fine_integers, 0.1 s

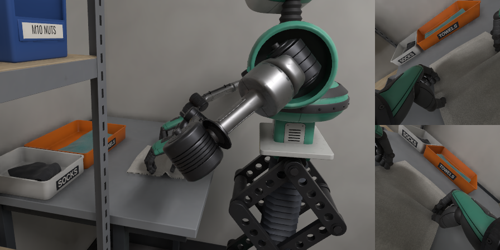R 410 -170 18, 1 12 -99, 96 27 4, 0, tips 16 37 125, 21 52 126, 4 53 125, -13 47 122, -27 49 109. L 372 34 25, 1 -11 -99, -99 -12 0, 47, tips 15 -16 124, 21 -77 125, 4 -78 125, -13 -78 122, -27 -80 109. Base. Camera 106 942 470, 20 -94 -29, -97 -22 5
40972,-16966,1765,-18495,-24542,-1611,27,1571,3740,12458,2147,5228,12605,432,5307,12491,-1272,4691,12192,-2721,4927,10940,37236,3356,2474,22928,-20364,1281,4653,1475,-1590,12395,2128,-7733,12503,385,-7753,12519,-1264,-7784,12158,-2742,-8004,10942,0,0,0

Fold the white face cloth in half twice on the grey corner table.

40930,-17046,1465,-18498,-24497,-1578,0,2021,7556,10416,1881,3017,11488,519,4302,12011,-1262,4735,12175,-2704,5008,10933,37324,3403,1401,22926,-20363,1303,4694,1467,-1602,12395,2127,-7740,12500,419,-7836,12529,-1257,-7749,12142,-2738,-8000,10944,-4,2,3
